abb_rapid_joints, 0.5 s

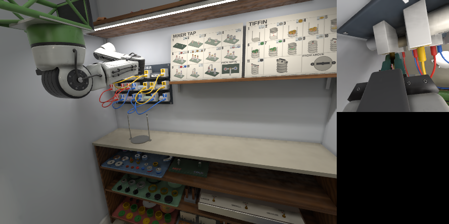R joints 9 96 -74 88 70 -80 85, 954 337 460, 49 34 -81, 0 -92 -38, 13. Torso joints 450. Base. Camera -27 -485 476, 90 36 -26, 36 -93 -7
MoveAbsJ [9.3,95.8,-73.8,87.9,69.8,-80.3,84.7], vmax, fine, tool0;
g_MoveTo 13.2;
Set_torso [449.7];
Set_base [0.0,0.0,0.0];

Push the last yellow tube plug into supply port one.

MoveAbsJ [9.2,95.7,-73.8,87.9,69.7,-80.3,84.8], vmax, fine, tool0;
g_MoveTo 28.2;
Set_base [-0.4,0.0,0.0];
